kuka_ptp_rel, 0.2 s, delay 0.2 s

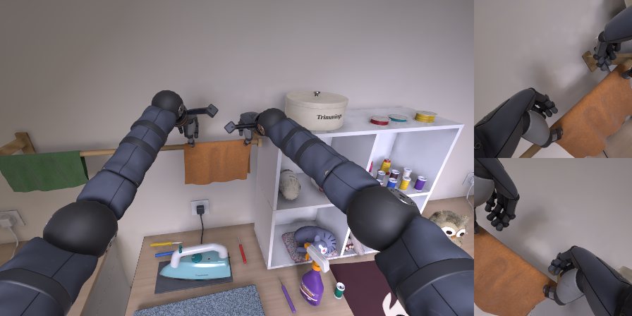R joints 90 2 -67 32 48 -36 23, 859 -26 1293, 51 13 -85, 82 22 53, 28, tips 15 25 125, 21 68 126, 4 68 126, -13 69 122, -27 71 109. L joints 84 4 -31 39 20 -63 16, 836 144 1297, 32 -1 -95, -95 2 -32, 28, tips 15 -25 125, 21 -68 126, 4 -68 125, -12 -68 121, -27 -71 109. Torso joints 840. Base. Head 0 27. Camera 142 0 1581, 89 0 -46, 0 -100 0

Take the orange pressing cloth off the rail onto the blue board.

R: PTP_REL {A1 -0.09, A2 -1.15, A3 0.44, A4 -2.66, A5 0.98, A6 1.28, A7 -1.93}
L: PTP_REL {A1 -0.38, A2 -0.17, A3 -0.05, A4 -0.56, A5 -0.18, A6 0.86, A7 0.02}
L: GRIP(28.2)
